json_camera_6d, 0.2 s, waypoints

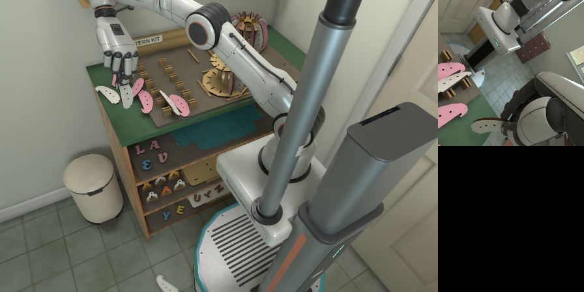R -336 -232 1046, -26 76 59, 68 58 -45, 1, tips 22 55 176, 34 77 178, 9 77 178, -14 61 80, -31 59 72. Base. Camera 1699, 7 -65 -75
{"arm": {"position": [-0.336, -0.232, 1.046], "rotation": [0.688, -0.285, 0.667, 0.678, 0.579, -0.453], "gripper": 0.001, "thumb": [0.022, 0.055, 0.176], "index": [0.034, 0.077, 0.178], "middle": [0.009, 0.077, 0.178], "ring": [-0.014, 0.061, 0.080], "little": [-0.031, 0.059, 0.072]}, "base": [0.000, 0.000, 0.000]}

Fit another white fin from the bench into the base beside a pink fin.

{"arm": {"position": [-0.325, -0.234, 1.048], "rotation": [0.590, -0.280, 0.757, 0.741, 0.561, -0.369], "gripper": 0.000, "thumb": [0.026, 0.090, 0.161], "index": [0.030, 0.058, 0.170], "middle": [0.008, 0.060, 0.169], "ring": [-0.014, 0.061, 0.079], "little": [-0.030, 0.059, 0.073]}, "base": [0.000, 0.000, 0.000]}
